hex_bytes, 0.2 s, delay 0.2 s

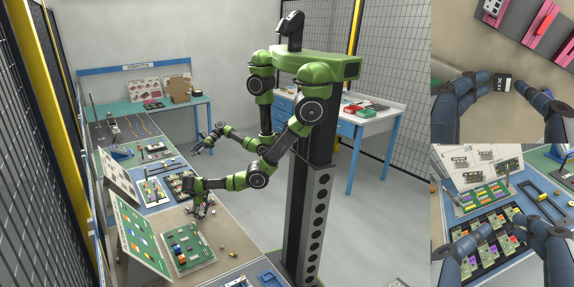R -173 793 1536, -82 57 -5, -5 0 100, 30, tips 0 -24 145, 12 23 146, -12 23 146. L -118 982 1168, -1 100 -1, 66 2 75, 34, tips 0 26 145, 12 -25 146, -12 -25 146. Base. Camera 1866, -2 43 90, 100 5 0

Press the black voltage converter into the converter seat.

800800800800800800C31800800800800800800800800800800800800800800800CCD8007DA80080081A80080081B800800800800
